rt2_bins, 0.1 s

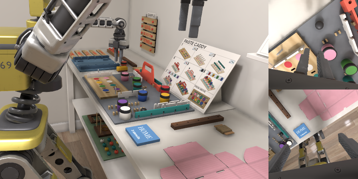R 419 -200 408, 0 0 -100, -19 -98 0, 110. L 373 567 119, -1 -1 -100, 79 -61 0, 19. Base. Camera 131 -798 487, 23 90 -37, 97 -23 6

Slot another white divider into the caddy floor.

0 128 128 128 128 128 128 0 142 130 123 128 127 152 212 128 128 128
